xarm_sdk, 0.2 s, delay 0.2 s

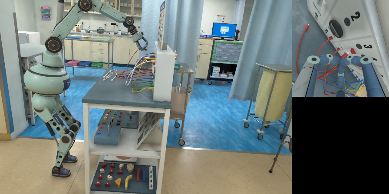R 657 147 1107, 57 -1 -82, 39 -88 28, 2, tips 0 -9 133, 5 3 129, -9 7 134. Base. Camera 658 -1708 1336, 2 94 -33, 100 0 7
arm.set_servo_cartesian([657.1, 146.5, 1106.6, 161.3, -29.8, 33.3])
arm.set_gripper_position(9)
arm.move_thumb(0.0, -9.2, 133.3)
arm.move_index(5.1, 3.2, 129.1)
arm.move_middle(-8.7, 6.9, 133.8)
base.move(0.0, 0.0, 0.0)

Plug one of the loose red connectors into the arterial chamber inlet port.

arm.set_servo_cartesian([692.3, 140.3, 1113.8, 161.1, -29.9, 33.8])
arm.set_gripper_position(0)
arm.move_thumb(0.0, -0.7, 126.8)
arm.move_index(-0.2, -0.3, 125.5)
arm.move_middle(1.3, -1.0, 125.6)
base.move(0.1, 0.0, 0.0)
